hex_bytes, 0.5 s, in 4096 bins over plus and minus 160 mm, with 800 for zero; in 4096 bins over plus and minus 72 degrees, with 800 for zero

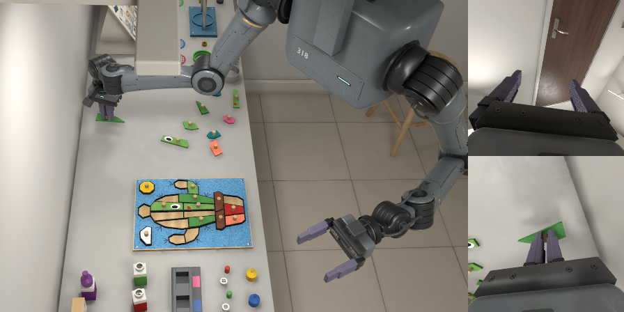R -309 1414 1376, 0 100 1, -96 0 27, 11. L 265 1072 655, -87 3 -49, 49 0 -87, 94. Base. Camera 1470, 6 75 65, 100 -8 0

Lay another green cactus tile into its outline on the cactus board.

A8C5457407FC8084ACFFF800800800800800800000800800800
